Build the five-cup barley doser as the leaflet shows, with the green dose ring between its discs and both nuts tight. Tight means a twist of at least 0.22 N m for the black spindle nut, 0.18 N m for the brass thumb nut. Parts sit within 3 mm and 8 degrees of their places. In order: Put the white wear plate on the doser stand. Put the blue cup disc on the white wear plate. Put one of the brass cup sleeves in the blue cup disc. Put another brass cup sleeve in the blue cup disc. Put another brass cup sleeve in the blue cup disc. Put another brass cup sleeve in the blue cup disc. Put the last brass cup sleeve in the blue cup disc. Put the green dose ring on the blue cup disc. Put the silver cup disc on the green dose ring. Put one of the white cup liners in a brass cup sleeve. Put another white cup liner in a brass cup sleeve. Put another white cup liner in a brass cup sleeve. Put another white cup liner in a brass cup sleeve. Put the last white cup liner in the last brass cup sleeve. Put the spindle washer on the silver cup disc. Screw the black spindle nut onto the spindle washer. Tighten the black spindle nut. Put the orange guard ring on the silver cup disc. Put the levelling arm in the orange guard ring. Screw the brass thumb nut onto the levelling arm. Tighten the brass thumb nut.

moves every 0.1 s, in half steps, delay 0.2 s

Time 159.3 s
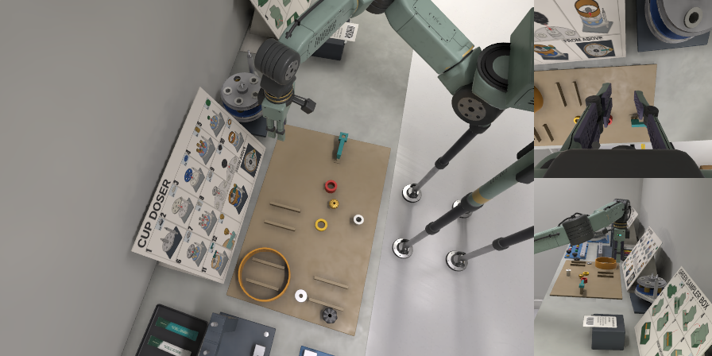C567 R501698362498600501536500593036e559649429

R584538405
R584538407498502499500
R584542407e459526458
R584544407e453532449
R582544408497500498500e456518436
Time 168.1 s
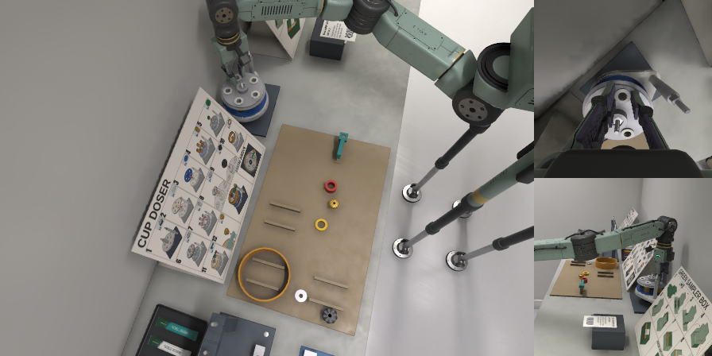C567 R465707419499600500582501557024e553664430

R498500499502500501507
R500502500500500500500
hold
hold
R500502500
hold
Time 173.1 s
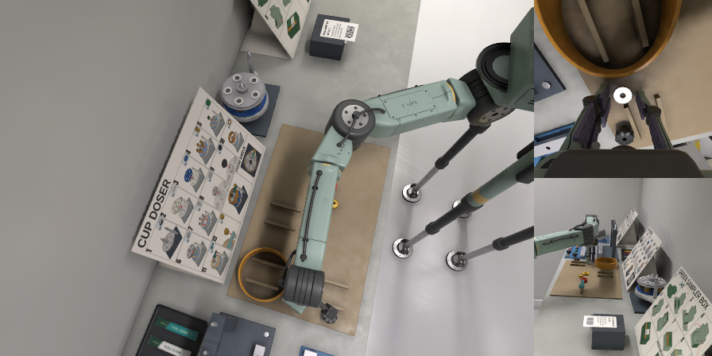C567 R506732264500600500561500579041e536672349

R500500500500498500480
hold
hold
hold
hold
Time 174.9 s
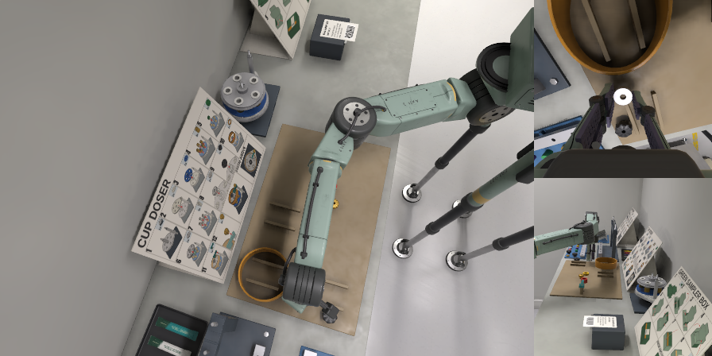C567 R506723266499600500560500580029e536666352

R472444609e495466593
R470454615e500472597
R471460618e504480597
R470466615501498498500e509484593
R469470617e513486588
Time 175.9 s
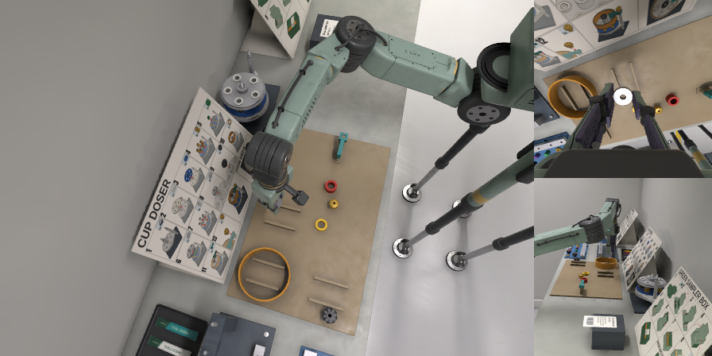C567 R491699324500600500560500580029e540656401

R467482623e529496563
R469484621
R469486621502498501500
R470488622
R470490620e526496540
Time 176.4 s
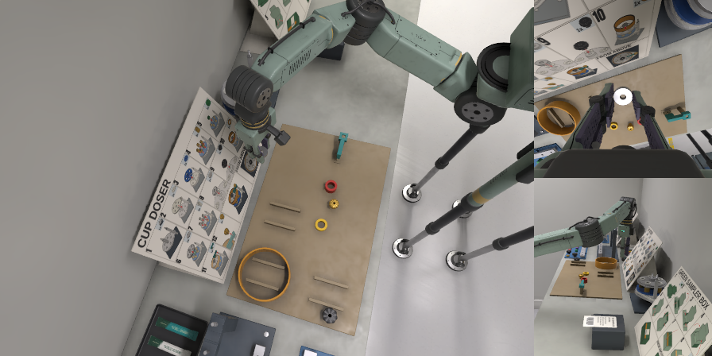C567 R482694356500600500559500581029e547656417

R469490621
R469492621
R470500620500498500500
R471506613e512504518
R475510597
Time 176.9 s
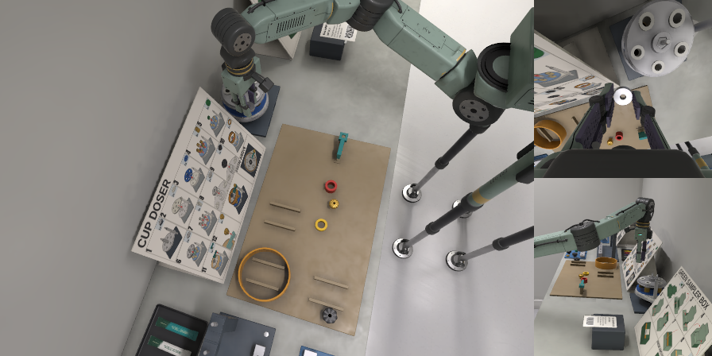C567 R474692389500600500558500581029e553657426

R483516568
R490520537
R494514515
R498504503502500501500
R500500500
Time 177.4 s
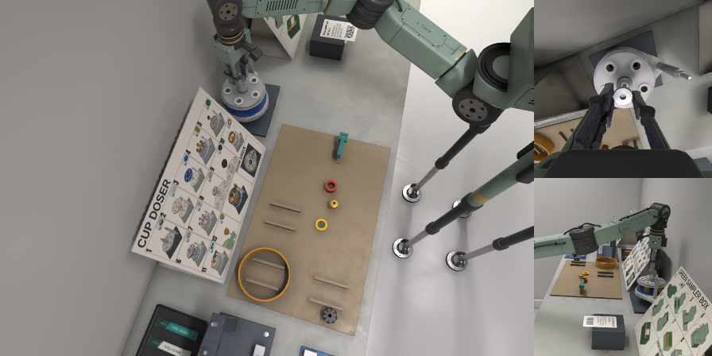C567 R469696408500600500558500582029e554659428

hold
hold
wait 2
R501502498
R498504499
R498506499
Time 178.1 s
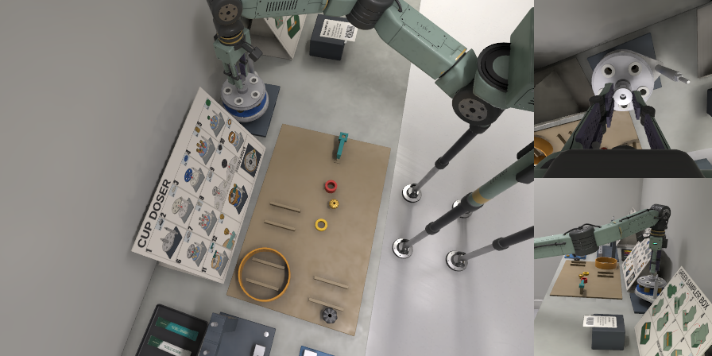C567 R469696408500600500558500582029e554659429

R500510500
R502512501
R500514500
R498516499
R500520500
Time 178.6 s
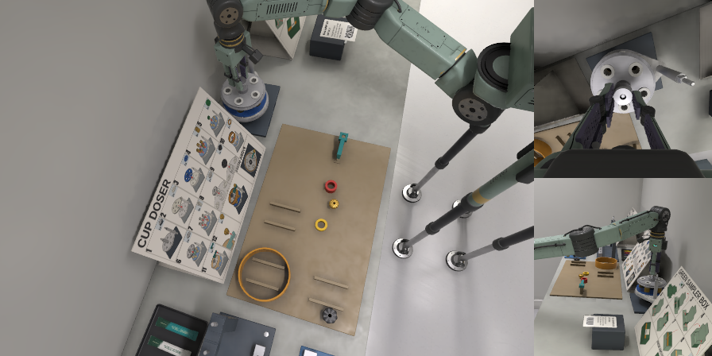C567 R469699409500600500558500582029e554661429

R500518500
R500512500
R500506500
R500502500
hold
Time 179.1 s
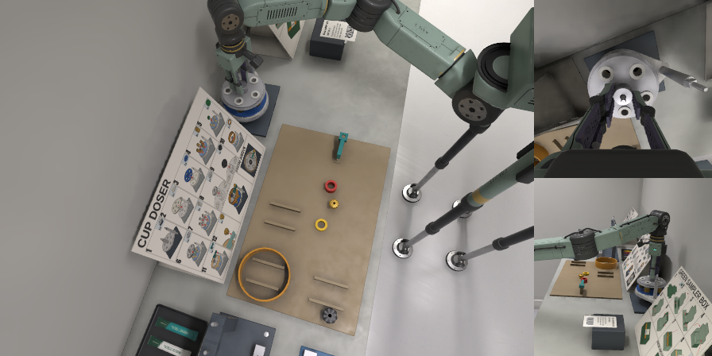C567 R469702408500600500558500582029e554663430

hold
R500502500500500500510
R500502500500500500508
hold
hold
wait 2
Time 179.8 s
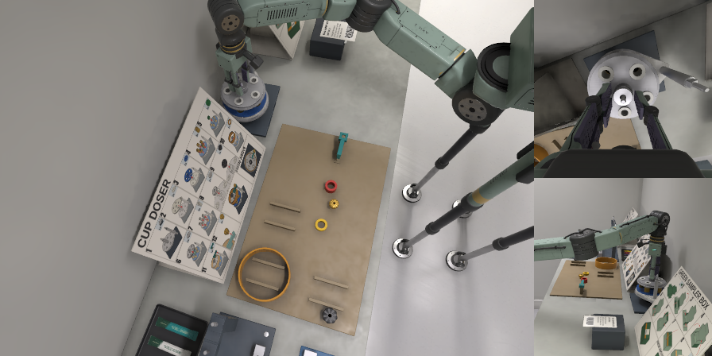C567 R469703408500600500558500582037e554663430

R500482500
R501464496e498478489
R508458477500498500500e502472489
R517466454500494500500
R526478423500484500500
R534490400500474500500
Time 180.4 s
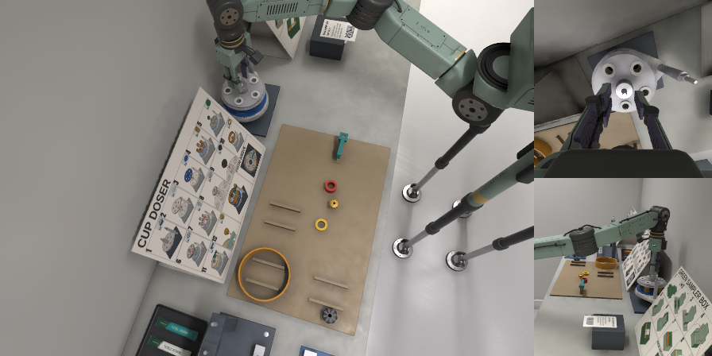C567 R470696405500600500557500582037e554658429

R539500386500468500500e492496490
R541508383498464499510e487498484
R540512384498462499500e481504478
R539514382498460499500e477506470
R539516382500460500500e473508465
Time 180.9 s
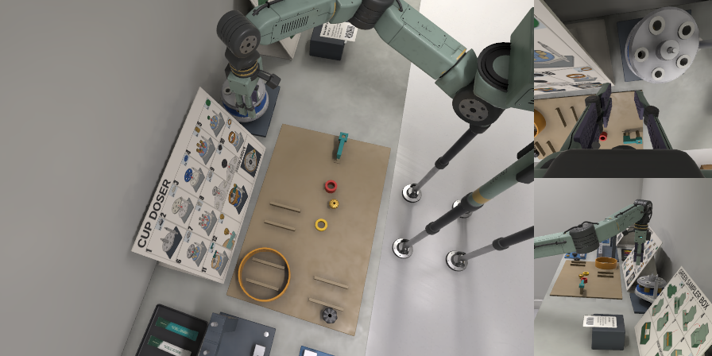C567 R479695380499600500536500593037e553658427

R541516383500460500500e470508458
R540520380498458499500e468508451
R539520386498460499500e468508447
R541522383498458499500e467510439
R541522383498458499500e467512434
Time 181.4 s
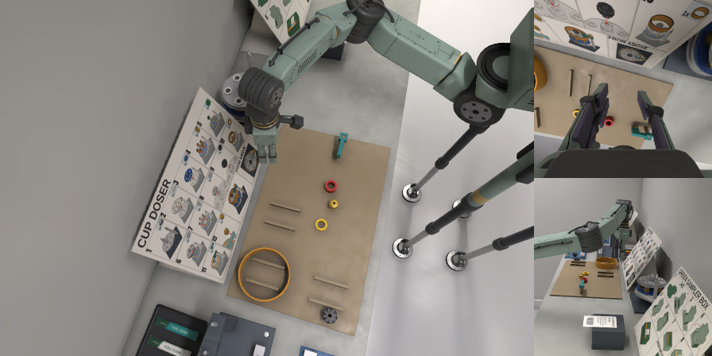C567 R491699346499600500495500600047e544660413

R539522386500460500500e469510428
R539524382500458500500e472510423
R538524383498460499500e476512418
R539524386498460499500e480512416
R540526384500460500500
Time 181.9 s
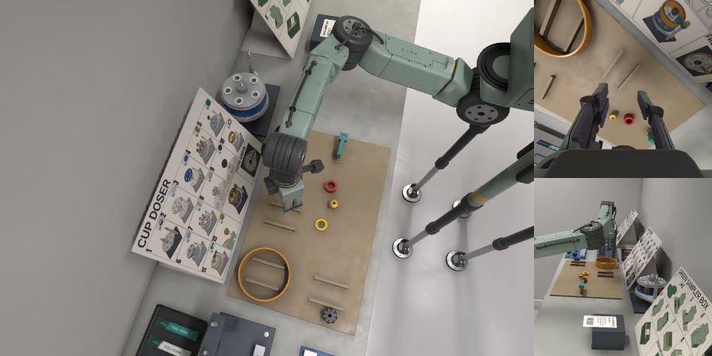C567 R501705317500600500461499592047e537662397

R539526386499460502500
R537526388499462502500
R539526386498462499500e501512402
R539528386498464499500e508510399
R537530388499466502500e514514398
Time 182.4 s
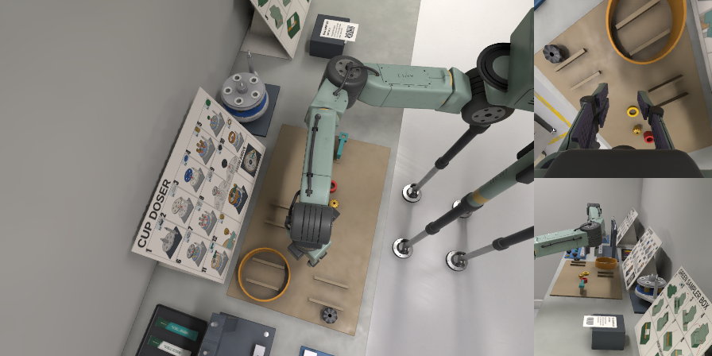C567 R512713283500600501427500569047e534667366

R536530394499470502500e519518401
R532526410499478502500e521514415
R523522434497488501500
R513516460497496501500
R504510483
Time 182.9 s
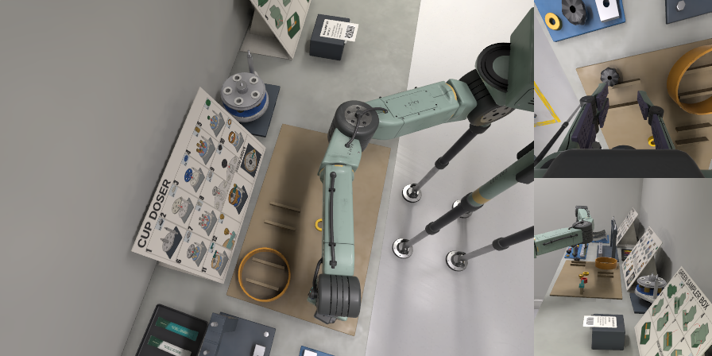C567 R522720255500600501412500547047e539670342

hold
hold
hold
hold
hold
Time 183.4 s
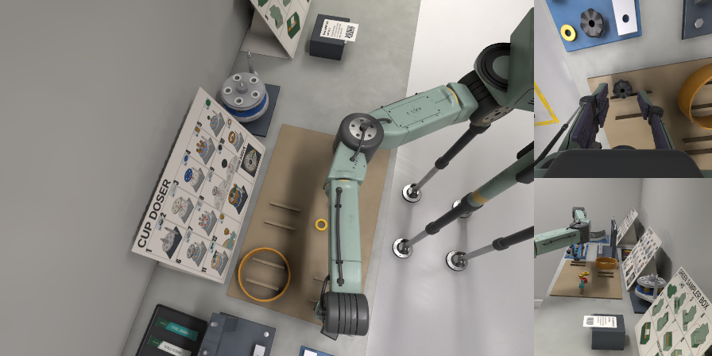C567 R523722252500600500411500546047e539671340

hold
R500514500
R500528500
R500534500
R500530500
R500518500
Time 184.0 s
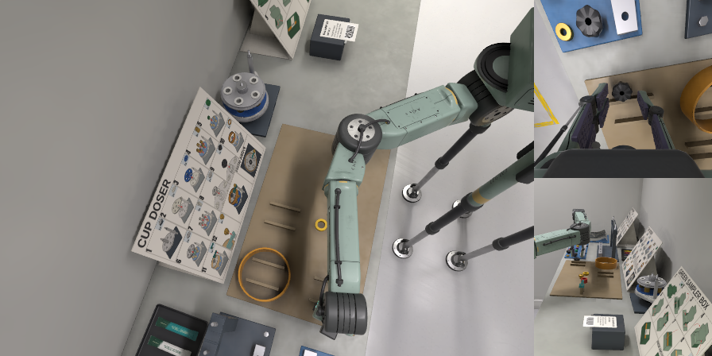C567 R523726252500600500411500546047e539673340

hold
hold
R501500498500500500480
hold
R500500500
hold
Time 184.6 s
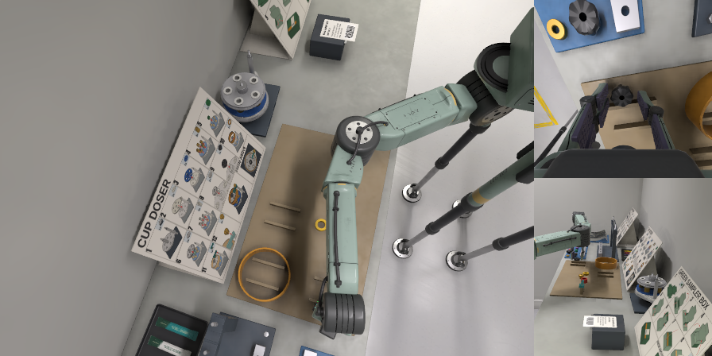C567 R523729252500600500411500546047e538675341

hold
hold
hold
hold
R502480501
R501458503e503472499
